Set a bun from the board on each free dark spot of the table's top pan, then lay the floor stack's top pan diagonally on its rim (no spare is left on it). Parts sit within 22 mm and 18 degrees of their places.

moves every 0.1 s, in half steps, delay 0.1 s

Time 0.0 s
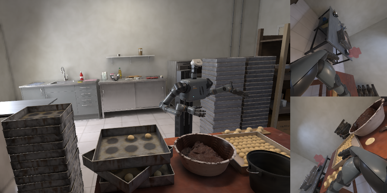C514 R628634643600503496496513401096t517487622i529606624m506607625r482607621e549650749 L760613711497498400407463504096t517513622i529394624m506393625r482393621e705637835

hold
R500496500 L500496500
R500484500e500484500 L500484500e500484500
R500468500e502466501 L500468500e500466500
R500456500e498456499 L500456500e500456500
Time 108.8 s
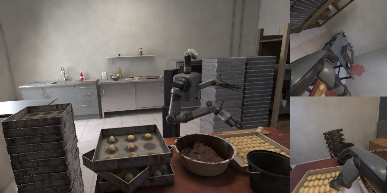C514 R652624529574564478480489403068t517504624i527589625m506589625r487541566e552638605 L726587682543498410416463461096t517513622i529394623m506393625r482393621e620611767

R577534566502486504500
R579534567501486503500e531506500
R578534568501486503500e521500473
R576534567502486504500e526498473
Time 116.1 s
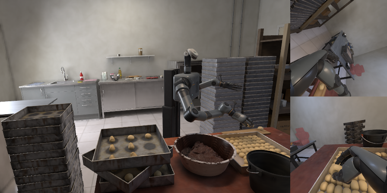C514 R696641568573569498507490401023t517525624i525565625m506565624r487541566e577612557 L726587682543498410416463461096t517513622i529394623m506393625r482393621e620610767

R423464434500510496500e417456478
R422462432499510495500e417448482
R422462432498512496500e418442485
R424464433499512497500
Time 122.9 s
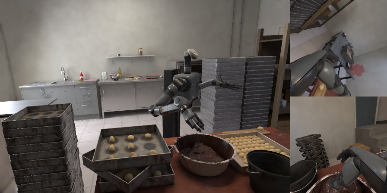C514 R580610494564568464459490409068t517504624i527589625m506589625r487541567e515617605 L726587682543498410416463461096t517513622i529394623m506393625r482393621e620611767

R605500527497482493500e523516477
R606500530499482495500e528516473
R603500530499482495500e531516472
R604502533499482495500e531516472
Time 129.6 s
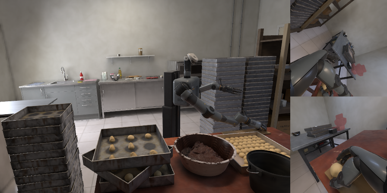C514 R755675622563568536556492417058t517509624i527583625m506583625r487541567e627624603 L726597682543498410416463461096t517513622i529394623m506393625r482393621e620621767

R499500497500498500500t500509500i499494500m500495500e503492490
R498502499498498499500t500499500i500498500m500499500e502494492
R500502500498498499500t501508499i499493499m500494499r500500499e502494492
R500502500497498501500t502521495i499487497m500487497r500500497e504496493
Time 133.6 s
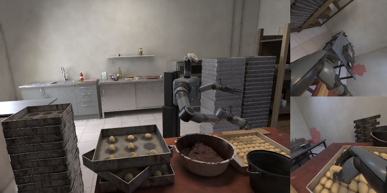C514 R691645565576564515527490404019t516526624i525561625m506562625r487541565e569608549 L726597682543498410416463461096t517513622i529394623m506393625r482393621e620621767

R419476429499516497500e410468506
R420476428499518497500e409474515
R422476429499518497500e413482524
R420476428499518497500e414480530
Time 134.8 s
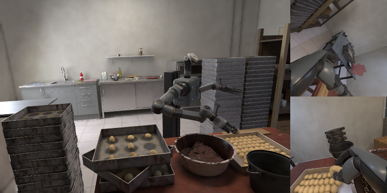C514 R641629520578560483486490402019t516526624i525561625m506562625r487541565e519598567 L726597682543498410416463461096t517513622i529394623m506393625r482393621e620620767

R407478445500526500500e457490547
R404480451500526500500e457492551
R399480455500526500500e465510558
R397482461499526502500e469528566
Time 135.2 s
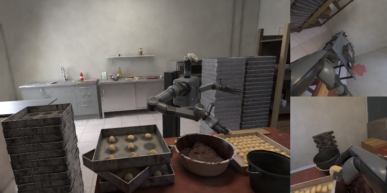C514 R618624506573560467466490407019t516526624i525561625m506562625r487541565e510595577 L726597682543498410416463461096t517513622i529394623m506393625r482393621e620620767

R397484465501526503500
R397484470501524503500e478524564
R394484475501522503500e484534568
R392484481501522503500e491538569
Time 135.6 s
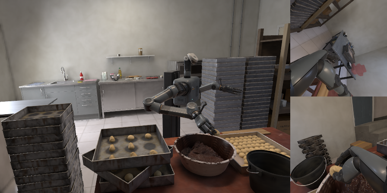C514 R595620499565562455450490414019t516526624i525561625m506562625r487541565e503600591 L726597682543498410416463461096t517513622i529394623m506393625r482393621e620620767

R392484485502522504500e497540566
R394486489502520504500e508548564
R394486494502520504500e510542560
R391486499504520505500e512540557
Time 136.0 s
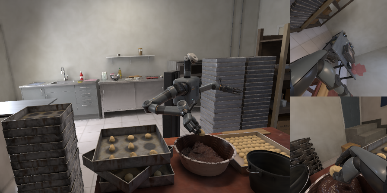C514 R571617496556564447438490422019t516526624i525561625m506562625r487541565e502608606 L726597682543498410416463461096t517513622i529394623m506393625r482393621e620620767

R391488506504516505500e514536553
R391488513504516505500e517534553
R393486519506514506500e523536547
R396488525506512506500e522528544
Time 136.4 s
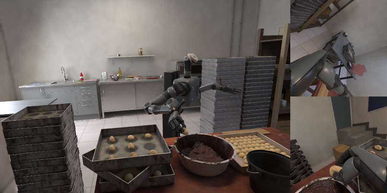C514 R547614498547568444429490430019t516526624i525561625m506562625r487541565e505616618 L726597682543498410416463461096t517513622i529394623m506393625r482393621e620621767

R395490530507510507500e518520544
R395494534507510507500e520520536
R395500534506510506500e521520531
R400518533506510506500e527526528
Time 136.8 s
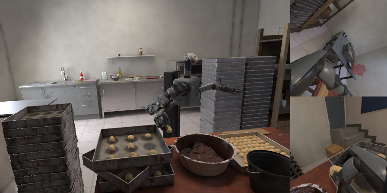C514 R524613504540573444425491435019t516526624i525561625m506562625r487541565e510621627 L726597682543498410416463461096t517513622i529394623m506393625r482393621e620620767

R405538529506510506500
R420562524505508503500
R435580521503506502500
R456584515502506501500
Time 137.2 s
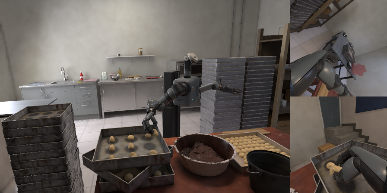C514 R505623510535576445422492439019t516526624i525561625m506562625r487541565e514625635 L726597682543498410416463461096t517513622i529394623m506393625r482393621e620620767

R470578510 L500500500
R484562504
R492548502
R497528501
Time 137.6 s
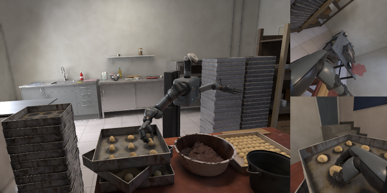C514 R499639512534576445420492440019t516526624i525561625m506562625r487541565e520629639 L726597682543498410416463461096t517513622i529394623m506393625r482393621e620620767

R500510500
hold
hold
hold
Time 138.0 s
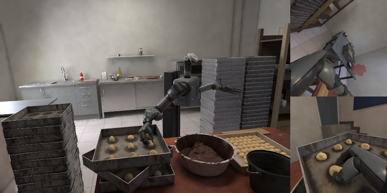C514 R499641512533576445420492440019t516526624i525561625m506562625r487541565e522630640 L726597682543498410416463461096t517513622i529394623m506393625r482393621e620620767

R500498500t500499500i500502501m500502500r500500501
R500496500t500491500i501512501m500512500
R500496500t500484500i502519500m500519500
R500494500t501485500i502519500m500520500r500500501
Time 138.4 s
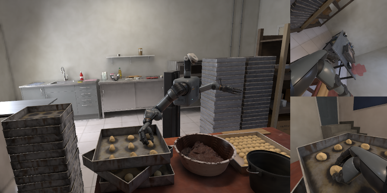C514 R499641512533576445420492440031t516521624i525568626m506569625r487541566e521630640 L726597682543498410416463461096t517513622i529394623m506393625r482393621e620620767

R500494500i501513499m500512499
hold
Rt500498500
hold
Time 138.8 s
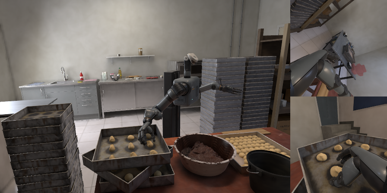C514 R499640512533576445420492440059t517509624i527584625m506584624r487541567e521630640 L726597682543498410416463461096t517513622i529394623m506393625r482393621e620620767

hold
hold
R500494500 L500494500
R500484500e497482501 L500486500e500486500
R500474500e499470502 L500474500e498472499
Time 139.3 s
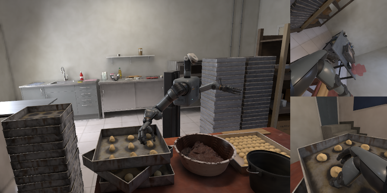C514 R499639512534576445420492440060t517508624i527585625m506585624r487541567e521629640 L726596682543498410416463461096t517513622i529394623m506393625r482393621e620620767

R500466500e500462500 L500466500e498462499
R500458500e500460500 L500458500e502460501
R500448500e496456500 L500450500e506458501
R500450500e496456500 L500450500e504460500
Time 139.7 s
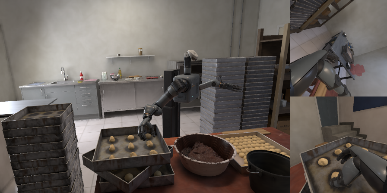C514 R499631512533576445420492440060t517508624i527585625m506585624r487541567e521622640 L726588682543498410416463461096t517513622i529394623m506393625r482393621e621613767

R500456500e498458499 L500454500e501460498
R500460500e500458500 L500458500e498458499
R500460500e500458500 L500460500e498458499
R500458500e500458500 L500458500e500458500
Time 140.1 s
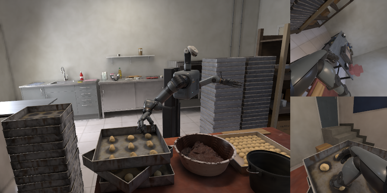C514 R499621512533576445420492440060t517508624i527585625m506585624r487541567e520612640 L726578682543498410416463461096t517513622i529394623m506393625r482393621e621604767

R500456500e500458500 L500456500e500458500
R500460500e500460500 L500460500e500458500
R500462500e502460501 L500462500e497458501
R500460500e502460501 L500460500e498458499
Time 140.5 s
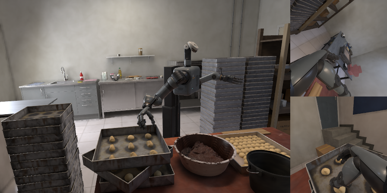C514 R499612512533576445420492440060t517508624i527585625m506585624r487541567e520603640 L726569682543498410416463461096t517513622i529394623m506393625r482393621e621595767

R500458500e500458500 L500458500e500458500
R500458500e500458500 L500458500e500460500
R500458500e500458500 L500458500e500458500
R500458500e500458500 L500458500e500458500
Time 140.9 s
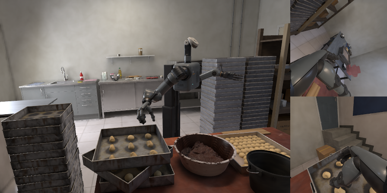C514 R499603512533576445420492440060t517508624i527585625m506585624r487541567e520594640 L726560682543498410416463461096t517513622i529394623m506393625r482393621e621586767

R500460500e500460500 L500460500e500458500
R500460500e500460500 L500460500e500460500
R500460500e500460500 L500460500e498460499
R500458500e500458500 L500458500e500458500
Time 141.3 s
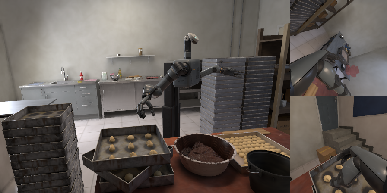C514 R499594512533576445420492440060t517508624i527585625m506585624r487541567e520585640 L726551682543498410416463461096t517513622i529394623m506393625r482393621e621577767

R500460500e502458501 L500460500e498458499
R500468500e503460502 L500468500e494458499
R500478500e504470500 L502478501e493466500
R500488500e503486499 L500488500e497482501
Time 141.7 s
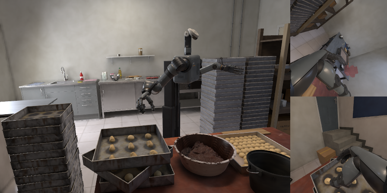C514 R499586512533576445420492440060t517508624i527585625m506585624r487541567e520576640 L726543682543498410416463461096t517513622i529394623m506393625r482393621e621568767

Re500496500
hold
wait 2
Rt500498500i500504501m500502501r500499501
Rt500491500i501509501m500508501r501498515
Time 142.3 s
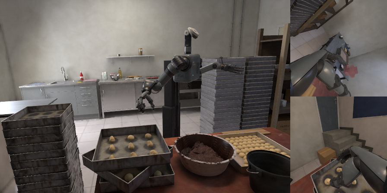C514 R499585512533576445420492440061t517508624i527585625m506585624r487541567e521574640 L726542682543498410416463461096t517513622i529394623m506393625r482393621e620566767

Rt500484499i501515500m500515501r500511540
Rt500482498i501513499m500518500r497550551
Ri501509498m500514499r495565536
Ri501505499r496552512
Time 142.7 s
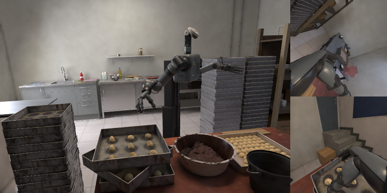C514 R499585512533576445420492440096t517490623i529602625m506602626r485568619e521574640 L726542682543498410416463461096t517513622i529394623m506393625r482393621e620566767

Rr498522499
Rr499508498
Ri500501500
L501498498497500501500
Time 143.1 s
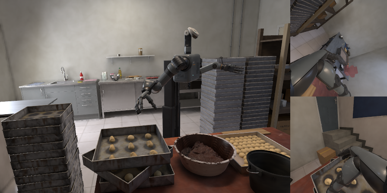C514 R499585512533576445420492440096t517487622i529606623m506607625r482606621e521574640 L726542682543498410416463461096t517513622i529394623m506393625r482393621e620566767

L502492497486500503500
L503486495475502506500e505508496
L505478491464502509500e508508495
L508470491451504512500e511514490
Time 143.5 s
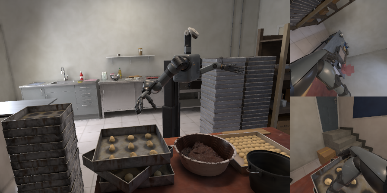C514 R499585512533576445420492440096t517487622i529606623m506607625r482607621e521575640 L726540681542490410416457466096t517513622i529394623m506393625r482393621e621567766

L510464492438504516500e511518486
L514460497426506521500e515522483
L516456500417508524500e517526480
L522456506408510528500e520528475
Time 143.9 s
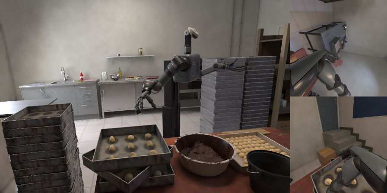C514 R499585512533576445420492440096t517487622i529606623m506607625r482607621e521574640 L728531680543456421422438492096t517513622i529394623m506393625r482393621e624571763

L527458514398512534500e522530471
L534464521388514537500e526532469
L540476527383518541500e528532466
L547488531378522543500e530532462
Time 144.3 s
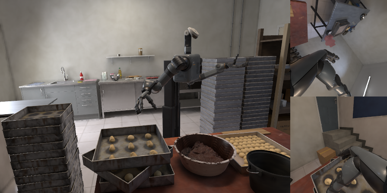C514 R499585512533576445420492440096t517487622i529606623m506607625r482607621e521575640 L735521685555421473443440557096t517513622i529394623m506393625r482393621e629577757

L553504532371524546500e530530458
L559524526369524546500e532528456
L561542519365526549500e534528453
L562558505365526549500e535526451
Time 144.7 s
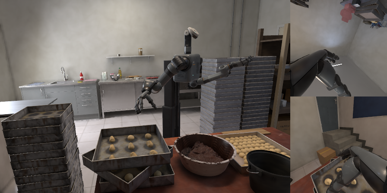C514 R499585512533576445420492440096t517487622i529606623m506607625r482607621e521574640 L747523693577441524466495594096t517513622i529394623m506393625r482393621e636584749

L560572490363524548500e536524449
L556584473364522546500e537520447
L549594457368518548500e537518447
L543596442373512547500e537514447
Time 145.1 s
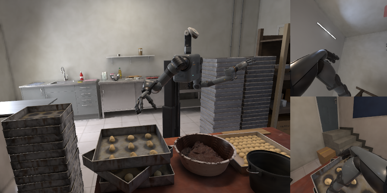C514 R499585512533576445420492440096t517487622i529606623m506607625r482607621e521574640 L762543690593517532467578553096t517513622i529394623m506393625r482393621e644589738

L532598428382506548500e535510446
L521596419389502547500e532508447
L511594413396496547500e531506449
L501586409406490546500e530502450
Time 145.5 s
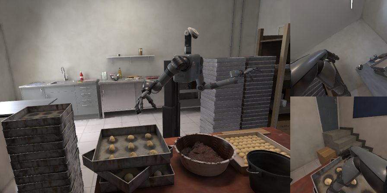C514 R499585512533576445420492440096t517487622i529606623m506607625r482607621e521574640 L767563675581558497442581489096t517513622i529394623m506393625r482393621e651592726

L491580410418488546500e528500454
L485572413429484543500e526498457
L479566419440482541500e523496458
L474556428451482538500e520496463
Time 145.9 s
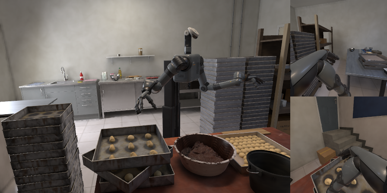C514 R499585512533576445420492440096t517487622i529606623m506607625r482607621e521575640 L764583652559569459425529441096t517513622i529394623m506393625r482393621e657592716

L471550436460482534500e517496468
L472542446468484530500e515496472
L475532457475486525500e513494475
L479526466482488522500e511496481
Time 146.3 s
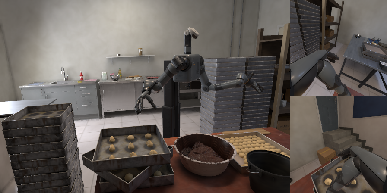C514 R499585512533576445420492440096t517487622i529606623m506607625r482607621e521575640 L758592639550569447430496429096t517513622i529394623m506393625r482393621e661591709

L483518473488490516500e509496485
L489512484494494510500e506498490
L495506492497496505500e503498495
hold
